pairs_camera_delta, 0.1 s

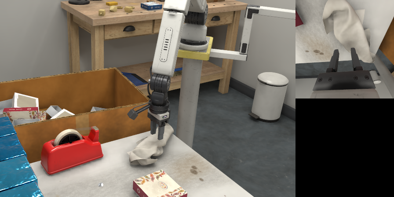R 31 120 1252, -5 89 45, -58 -39 72, 31. Camera 1497, 5 -90 -44

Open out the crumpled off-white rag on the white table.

position x=-9 y=+26 z=-35 rotation rx=-0.8 ry=+6.9 rz=+3.6
